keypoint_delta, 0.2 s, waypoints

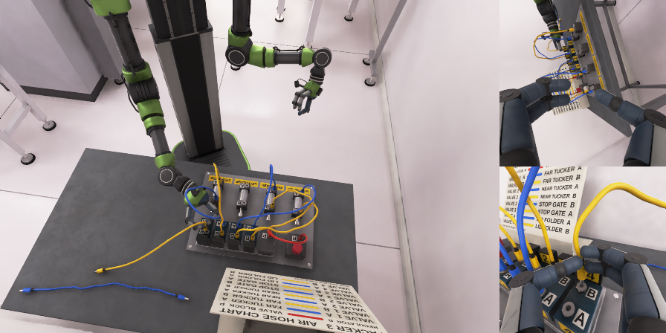R -133 948 313, 32 7 -94, -94 -8 -33, 0, tips 0 -9 126, 12 5 132, -12 9 130. L 220 891 792, -53 38 -76, 40 90 17, 31, tips 0 24 129, 12 -24 130, -12 -24 130. Base. Camera 1073, 2 86 51, 100 -2 0

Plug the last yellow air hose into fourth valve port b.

R502510498500500500500500500t500511492i500487490m500489493 L500499500502505501498497499t500500500i500500500m500500500 B500500500
